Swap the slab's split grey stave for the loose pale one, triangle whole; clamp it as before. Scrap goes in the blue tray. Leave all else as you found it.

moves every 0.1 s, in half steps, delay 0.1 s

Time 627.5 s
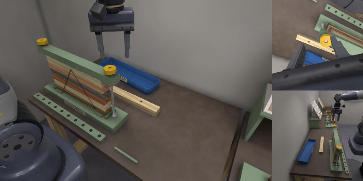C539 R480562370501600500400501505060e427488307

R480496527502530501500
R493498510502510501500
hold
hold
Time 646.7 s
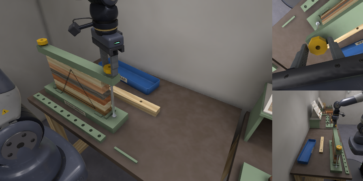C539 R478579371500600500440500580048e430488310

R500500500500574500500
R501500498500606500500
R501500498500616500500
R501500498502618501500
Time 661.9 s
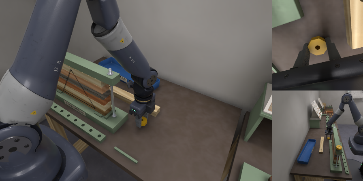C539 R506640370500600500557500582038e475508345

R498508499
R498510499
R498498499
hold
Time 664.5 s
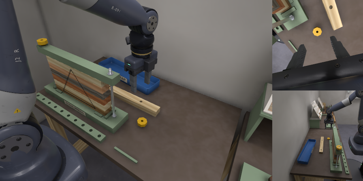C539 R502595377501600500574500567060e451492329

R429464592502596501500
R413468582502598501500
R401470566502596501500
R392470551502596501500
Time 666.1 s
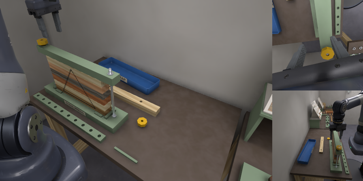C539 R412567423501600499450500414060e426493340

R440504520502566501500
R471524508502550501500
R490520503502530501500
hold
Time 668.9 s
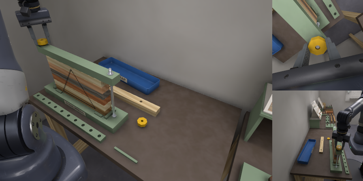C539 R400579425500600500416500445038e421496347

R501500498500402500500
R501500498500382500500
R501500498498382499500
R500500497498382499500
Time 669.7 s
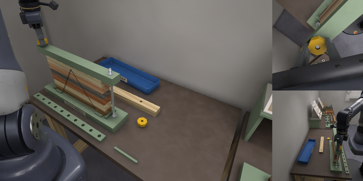C539 R400579425499600500563501422038e421496347

R501500496500386497500
R501500496500384497500
R501500496501382496500
R501500496502384497500
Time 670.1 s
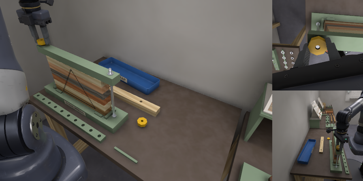C539 R400579425499600500600501499038e421496347

R502500497502384497500
R502500497502384497500
R502500497502384497500
R502500497502384497500
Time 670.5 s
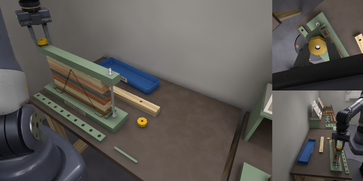C539 R400579425499600499566501575038e421496347

R502500497502382497500
R502500497502382497500
R502500497503384500500
R502500497503384500500
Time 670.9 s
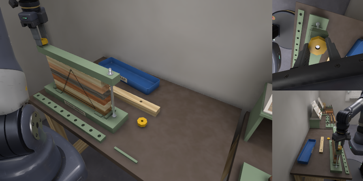C539 R400579425499600499495501600038e421496347

R502500497503382500500
R502500497503382500500
R502500497503382500500
R502500497503386500500
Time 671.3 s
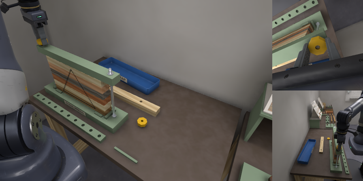C539 R400579425500600499414500551038e421496347

R501500498500392500500
R501500498500432500500
R501500498502476501500
hold
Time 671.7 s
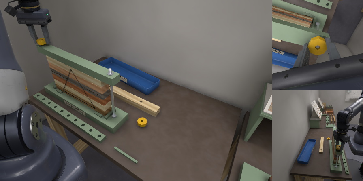C539 R400579425500600500400500501038e421496347

hold
R501500498500500500510
hold
R501498498502500501500
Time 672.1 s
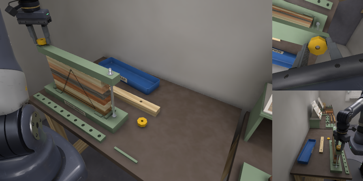C539 R400579425500600499400500501046e421496347

hold
R502498497502508501500
R501500498500550500500
R501498498500594500500
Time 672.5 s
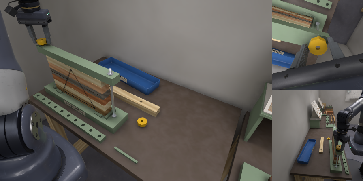C539 R400579425500600500400500508048e421496347

R501498498500614500500
R501498498502616501500
R501500498502618501500
R501498498500618500500
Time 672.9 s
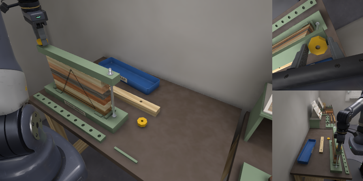C539 R400579425500600500449500586048e421496347

R501498498500618500500
R501500498502616501500
R501500498502618501500
R501498498499618502500
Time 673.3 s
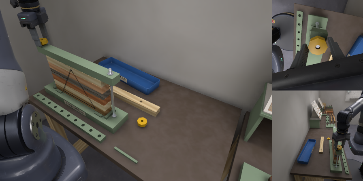C539 R400579425500600500535500594048e421496347

R501498498499616502500
R501498498500618500500
R501498498502616501500
R501500498502618501500
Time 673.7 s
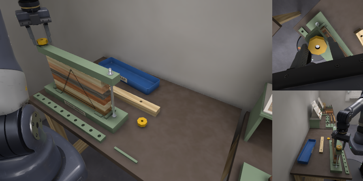C539 R400579425500600500595500532048e421496347

R502500497500618500500
R500498497500618500500
R501498498502616501500
R501498498502620501500
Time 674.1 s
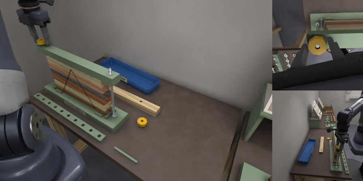C539 R400579425500600500590500457048e421496347

R501498498502620501500
R501500498502618501500
R502500497500618503500
R501498498500618503500
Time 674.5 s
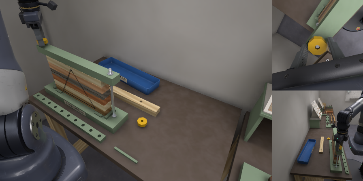C539 R400579425500600500511500401048e421496347

R501498498500618500500
R501498498500612500500
R501498498500586500500
R501498498502556501460
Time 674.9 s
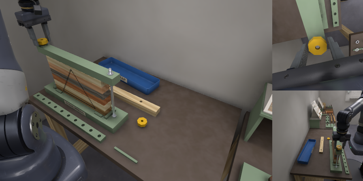C539 R400579425500600500442500419048e421496347

R500500497500526500460
R502500497500508500460
R501500498500500500490
R501500498500492500490
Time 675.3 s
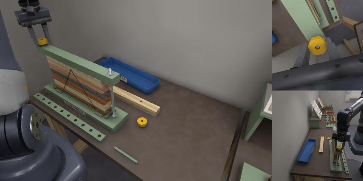C539 R400579425500600500428500430038e421496347

R501500498500452500490
R501500498500410500500
R501498498500392500500
R501498498498390499500
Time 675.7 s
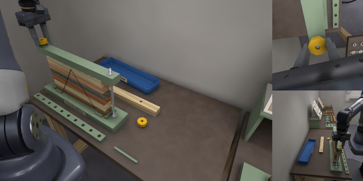C539 R400579425500600500476500403038e421496347

R500498497500388500500
R501498496501388498500
R501498496500386497500
R501498496500388497500
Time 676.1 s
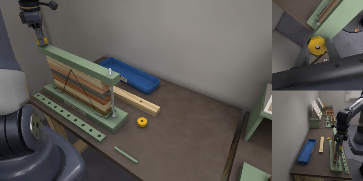C539 R400579425499600500548500412038e421496347

R501498496501388498500
R501498496501388498500
R501498496500386497500
R502498497501390498500
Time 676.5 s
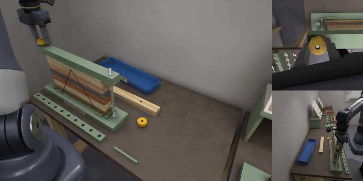C539 R400579425499600500597501478038e421496347

R502498497501388498500
R502498497502386497500
R502500497501388498500
R502500497501388498500
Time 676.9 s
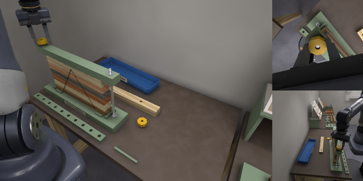C539 R400579425499600499574501567038e421496347

R502500497501388498500
R502498497501388498500
R502500497501388498500
R502500497503386500500
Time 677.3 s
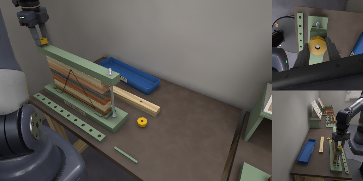C539 R400579425500600499511501599038e421496347

R502498497503386500500
R502498497503390500500
R502498497503388500500
R502498497501388498500
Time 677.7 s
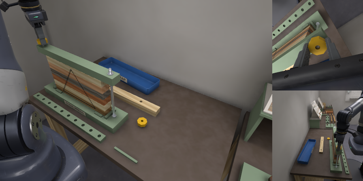C539 R400579425500600499432500574038e421496347

R502498497500388500500
R502498497500396500500
R501500498500436500500
R501500498500476500500
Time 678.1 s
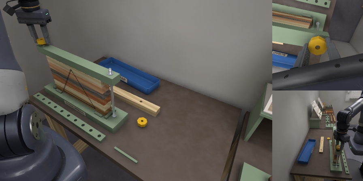C539 R400579425500600500400500505038e421496347

hold
hold
R501500498500500500510
hold
hold
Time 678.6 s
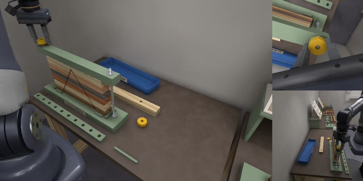C539 R400579425500600500400500501040e421496347

hold
R502498497502526501500
R502498497502574501500
R501498498500608500500
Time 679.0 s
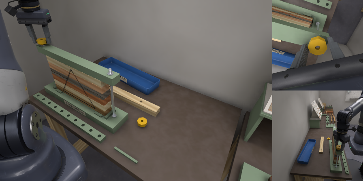C539 R400579425500600500400500508048e421496347

R500498500500616500500
R501498498500618500500
R502498497502618501500
R501498498502618501500
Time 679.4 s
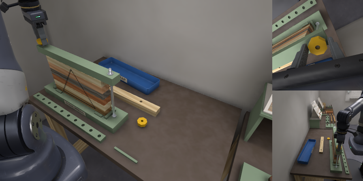C539 R400579425500600500440500580048e421496347

R501498498500618500500
R501500498500616500500
R501500498502618501500
R501498498502618501500
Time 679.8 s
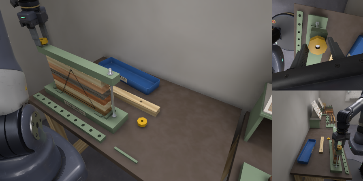C539 R400579425500600500535500594048e421496347

R501498498499618502500
R501498498499618502500
R501500498502616501500
R500498497502616501500
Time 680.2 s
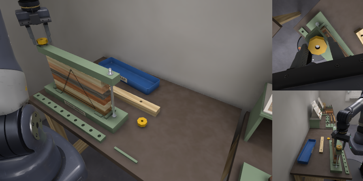C539 R400579425500600500591500542048e421496347

R500498497500620500500
R501498498500618500500
R502500497502616501500
R502500497502618501500
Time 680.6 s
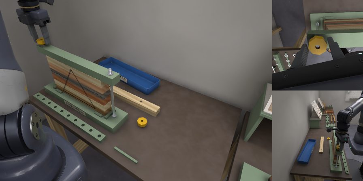C539 R400579425500600500585500447048e421496347

R501498498502618501500
R501498498502618501500
R501498498502618501500
R501498498500618503500
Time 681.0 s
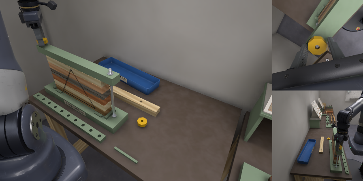C539 R400579425500600500522500403048e421496346

R501500498500618503500
R501500498500600500500
R501498498500570500500
R501498498500538500460
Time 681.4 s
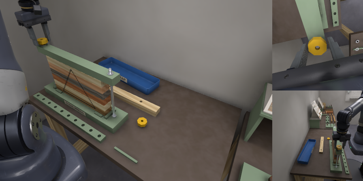C539 R400579425500600500437500422048e421496347

R501498498500516500460
R501500498500504500460
R501500498500500500490
R501500498500474500490
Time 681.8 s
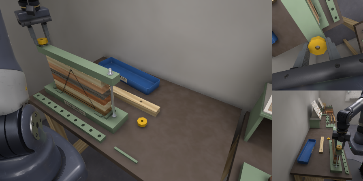C539 R400579425500600500428500430038e421496347

R501498498500428500490
R501498498500398500500
R500498497500388500500
R500498497500388500500
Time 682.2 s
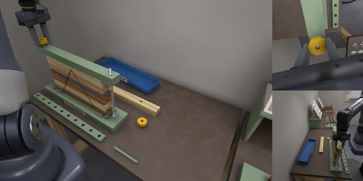C539 R400579425500600500466500406038e421496347

R500498497500388500500
R500498497500386500500
R501498496501386498500
R501498496501390498500
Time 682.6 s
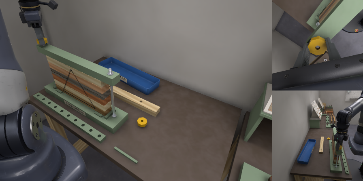C539 R400579425499600500557500418038e421496347

R501498496500386497500
R501498496500388497500
R501498496501388498500
R501498496501388498500
